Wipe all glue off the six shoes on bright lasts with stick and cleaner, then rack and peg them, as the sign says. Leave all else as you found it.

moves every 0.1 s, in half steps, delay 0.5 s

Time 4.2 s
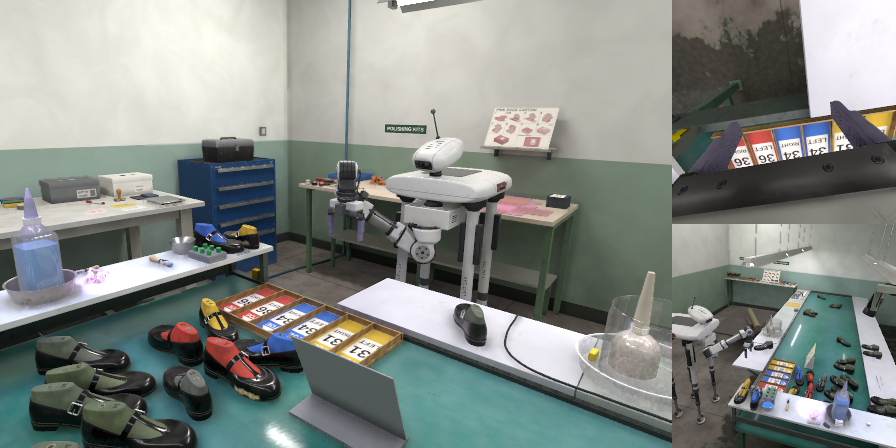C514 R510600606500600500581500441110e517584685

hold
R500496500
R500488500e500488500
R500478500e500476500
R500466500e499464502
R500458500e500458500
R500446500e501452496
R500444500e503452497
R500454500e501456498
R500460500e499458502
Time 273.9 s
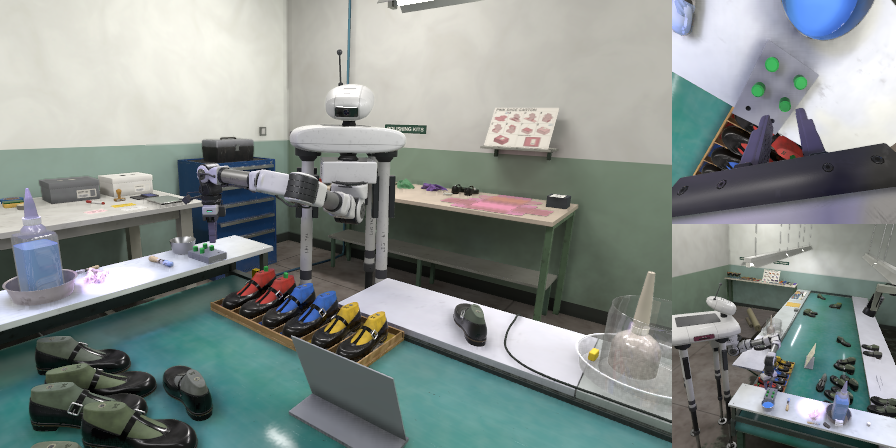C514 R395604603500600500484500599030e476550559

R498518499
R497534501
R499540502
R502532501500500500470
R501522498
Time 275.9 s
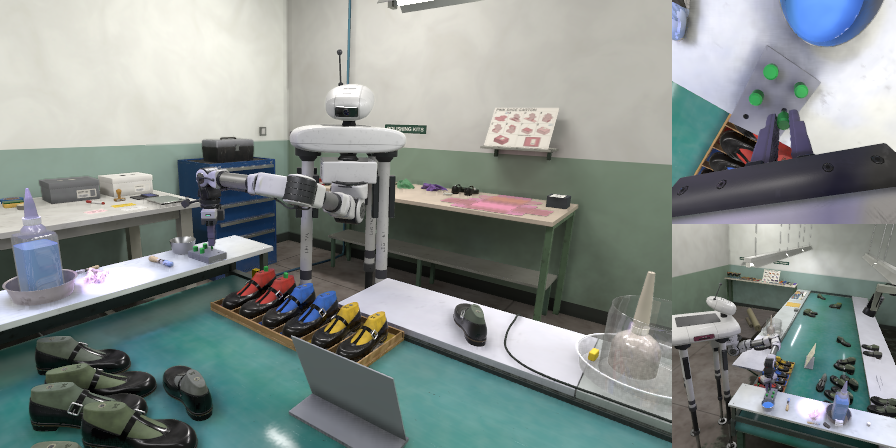C514 R395606603500600500484500599014e475551559

R624530478e622526477
R621532473
R618536465
R616536458
R613536450
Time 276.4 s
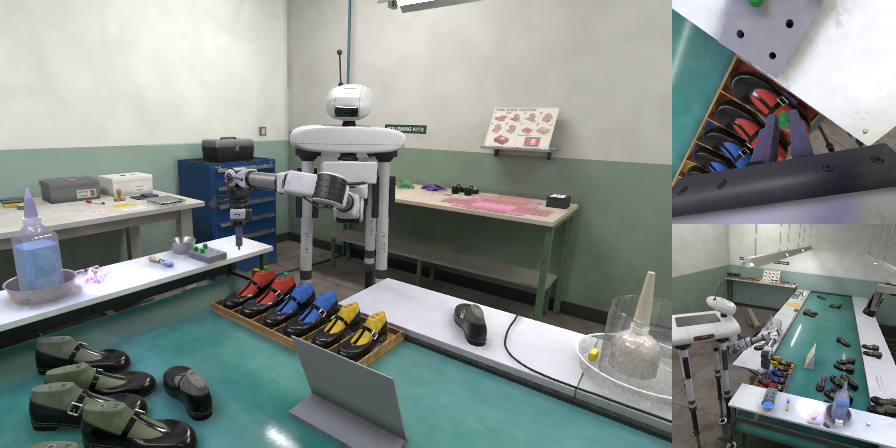C514 R422607599499600500484500599014e497549552

R608538445
R601538442501500498500
R592536443
R574528451e593540548
R553520462
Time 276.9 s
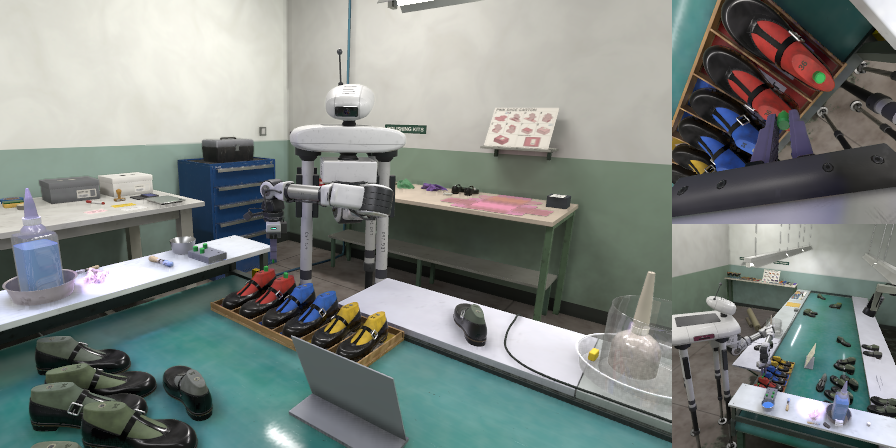C514 R453616590499600500484500599014e531556550

R529512481
R509504493
hold
hold
R499506497
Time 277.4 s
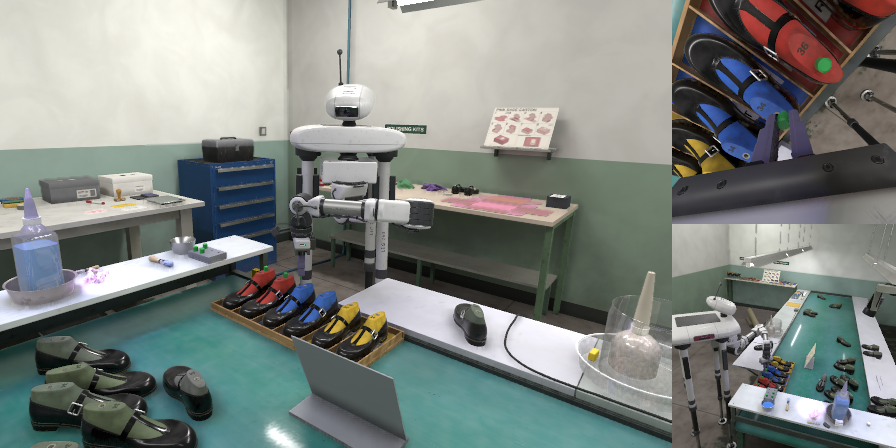C514 R475624576500600500484499599014e563567561

R499512497
R499520497
R498522499
R499524502
R501524503
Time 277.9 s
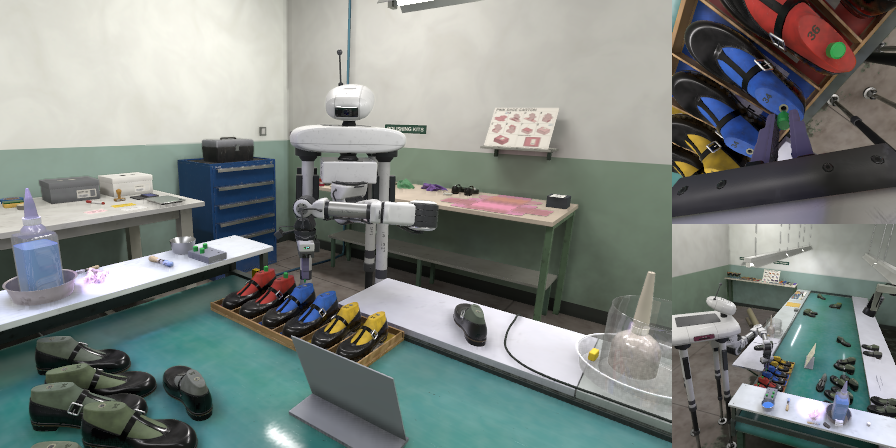C514 R478625574500600500484500599014e567569563

R502516501
R502506501
hold
hold
R500500500500500500516
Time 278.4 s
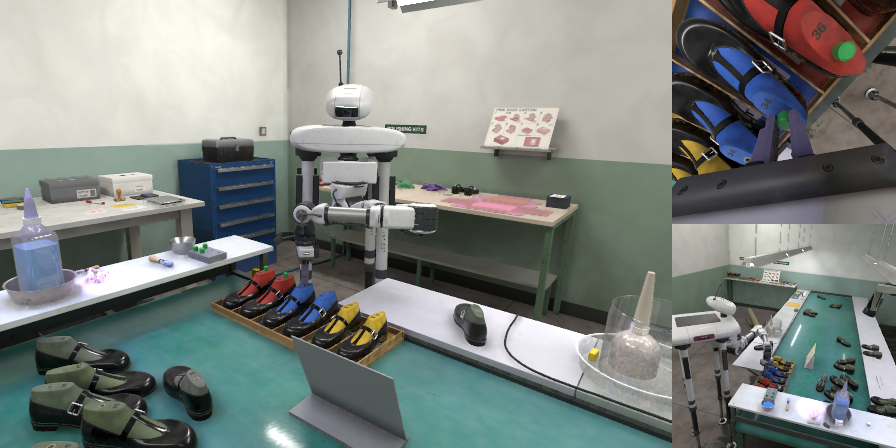C514 R477631574500600500484500599014e567571563

hold
hold
hold
hold
hold
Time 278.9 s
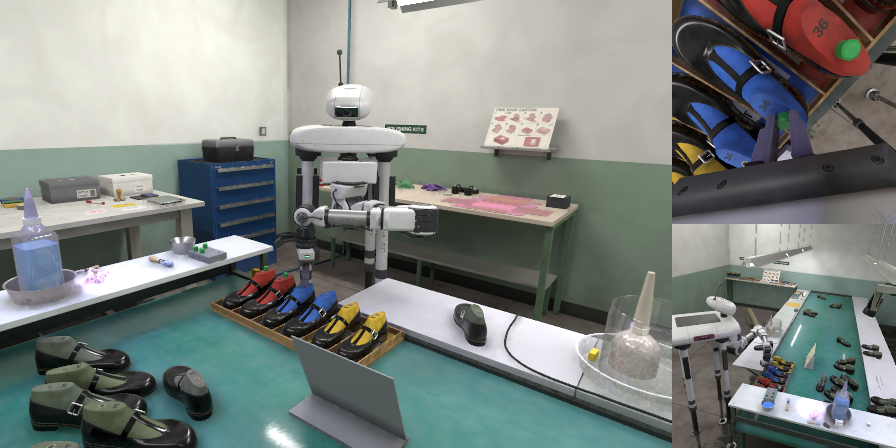C514 R478632574500600500484500599014e568572563

R500496500
R500484500
R496468500
R475456504
R449452511
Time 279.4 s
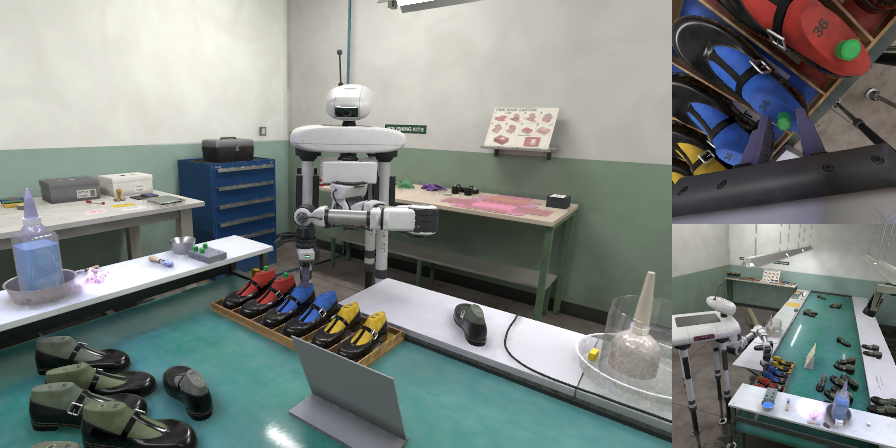C514 R478632574500600500484500599030e568572563

R416456518
R391462523
R377468526
R374472528
R374472528
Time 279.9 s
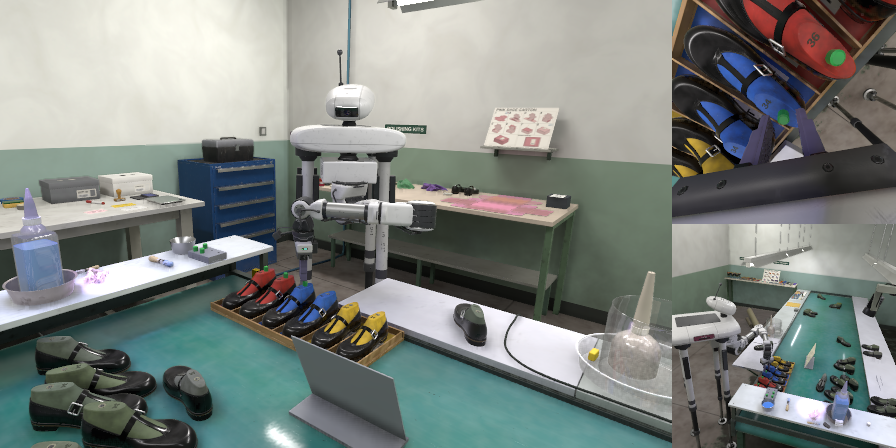C514 R475625575500600500484500599030e566569562

R374472528e361482484
R373474525
R373476525
R375474526
R375472526
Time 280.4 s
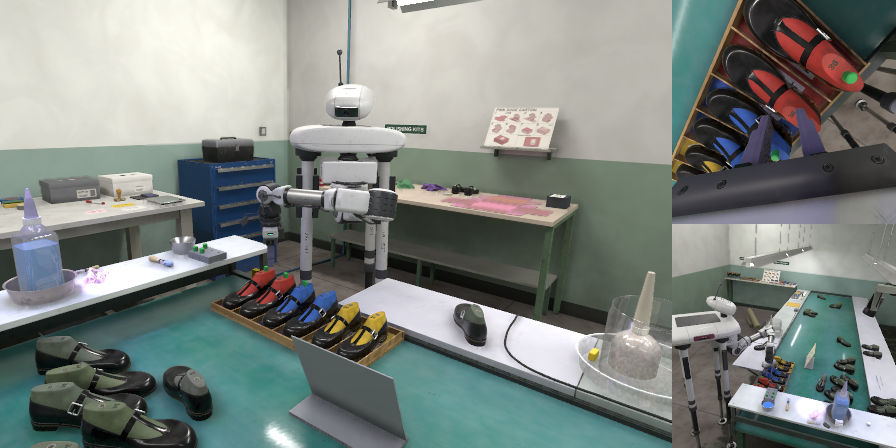C514 R446616582501600500484500599030e534559550

R378474525
R382476524
R406480518
R431486513
R464494504
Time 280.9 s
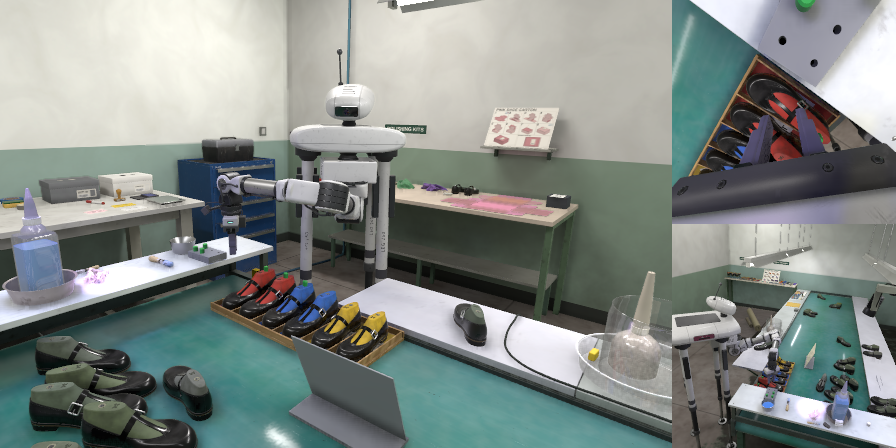C514 R413609589501600500484500599030e498554550

hold
hold
hold
R500518500
R500534500
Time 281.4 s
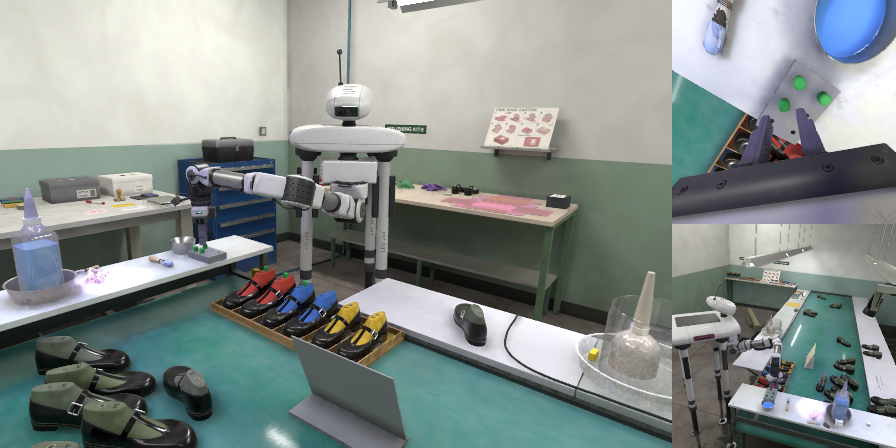C514 R390604595501600500484500599030e473552560

R501540498
R503532499500500500470
R502522501
R500512500
hold
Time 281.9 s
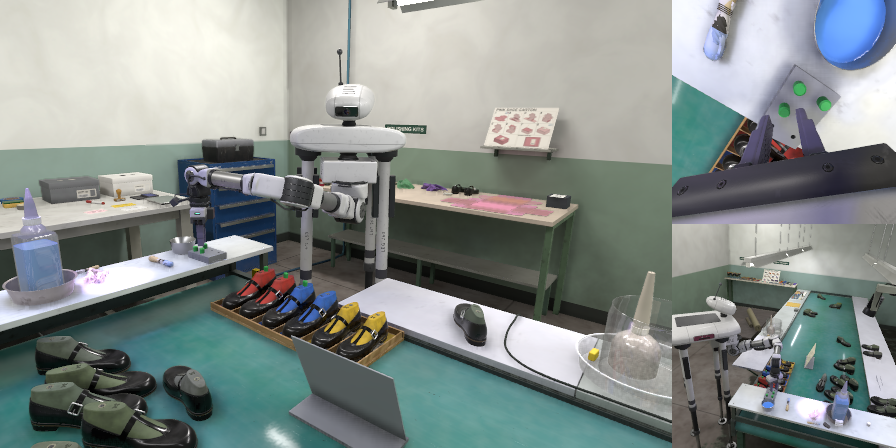C514 R389606595500600500484500599030e472553560

hold
hold
hold
hold
hold
